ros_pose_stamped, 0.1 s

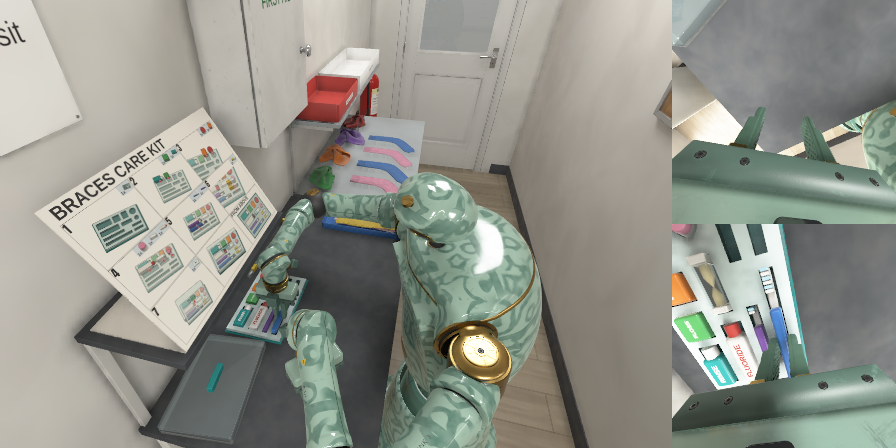R 510 -116 38, -1 0 -100, -95 32 1, 13. L 409 170 124, -2 -2 -100, -88 -47 2, 50. Base. Camera 400 583 887, -6 -80 -60, -100 7 0
right_pose: {position: {x: 0.5096, y: -0.1158, z: 0.0376}, orientation: {x: 0.583, y: -0.812, z: -0.001, w: 0.004}}
right_gripper: {position: 0.0134}
left_pose: {position: {x: 0.4089, y: 0.1697, z: 0.1236}, orientation: {x: 0.857, y: -0.515, z: -0.003, w: 0.012}}
left_gripper: {position: 0.0501}
base: {forward: 0.0000, left: 0.0000, turn_left: 0.000}

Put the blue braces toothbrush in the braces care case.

right_pose: {position: {x: 0.5101, y: -0.1157, z: 0.0350}, orientation: {x: 0.583, y: -0.812, z: -0.001, w: 0.004}}
right_gripper: {position: 0.0107}
left_pose: {position: {x: 0.4089, y: 0.1695, z: 0.1237}, orientation: {x: 0.857, y: -0.515, z: -0.003, w: 0.011}}
base: {forward: 0.0000, left: 0.0001, turn_left: 0.000}
